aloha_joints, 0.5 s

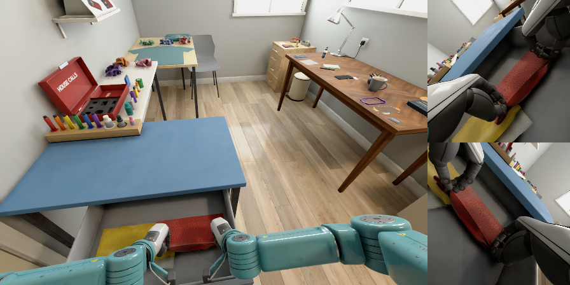R joints 43 30 -91 113 0 -77 83, 356 -60 759, 0 -1 -100, 98 18 0, 0, tips 17 42 122, 22 56 125, 5 55 124. L joints 45 41 -91 121 1 -73 83, 356 114 776, 0 0 -100, -98 18 0, 0, tips 17 -44 122, 22 -56 125, 4 -53 123. Torso joints 329. Base. Head -8 42. Camera 143 -12 1392, 73 -10 -67, -14 -99 0
[0.786, 0.715, -1.597, 2.106, 0.021, -1.281, 1.443, 0.00, 0.017, -0.044, 0.122, 0.022, -0.056, 0.125, 0.004, -0.053, 0.123, 0.755, 0.519, -1.596, 1.972, -0.008, -1.352, 1.444, 0.00, 0.017, 0.042, 0.122, 0.022, 0.056, 0.125, 0.005, 0.055, 0.124, 0.329, 0.000, 0.000, 0.000, -0.140, 0.735]

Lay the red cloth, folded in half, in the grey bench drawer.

[0.776, 0.716, -1.600, 2.106, 0.008, -1.280, 1.448, 0.13, 0.016, -0.031, 0.124, 0.021, -0.063, 0.125, 0.004, -0.064, 0.125, 0.748, 0.517, -1.599, 1.971, -0.016, -1.352, 1.448, 0.14, 0.015, 0.030, 0.124, 0.021, 0.063, 0.126, 0.005, 0.064, 0.126, 0.329, 0.000, 0.000, 0.000, -0.143, 0.734]
